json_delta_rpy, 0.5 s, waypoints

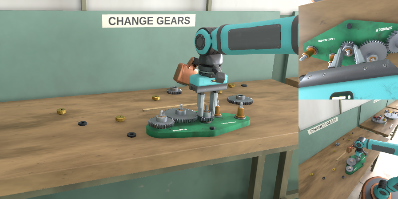R 427 -12 53, 0 0 -100, 10 100 0, 33. Base. Camera -344 660 408, 82 -49 -30, -51 -86 2

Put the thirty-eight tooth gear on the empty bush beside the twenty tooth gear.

{"arm": {"position": {"x": 0.1, "y": 0.2, "z": 0.0}, "rotation": {"roll": 0.0, "pitch": 0.1, "yaw": 0.0}, "grip": 0.49}, "base": {"forward": 0.0, "left": 0.1, "turn_left": 0.0}}
